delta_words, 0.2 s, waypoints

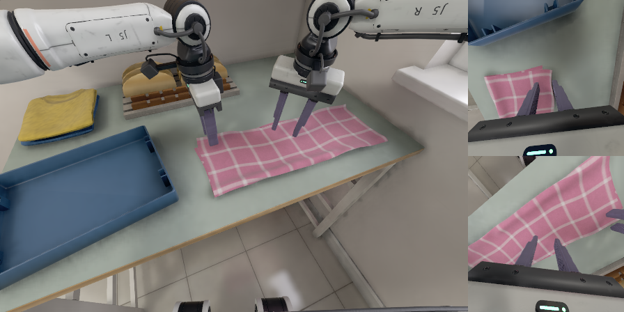R 134 339 380, -5 99 11, -93 -9 36, 44. L -62 359 373, 5 100 2, -37 0 93, 35. Base. Head -2 50. Camera 390, 0 77 64, 100 0 0

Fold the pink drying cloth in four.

R left 38 down 1 near 33 ccw 9 tipright 1 L left 3 up 19 away 12 ccw 2 open 7 B500500500
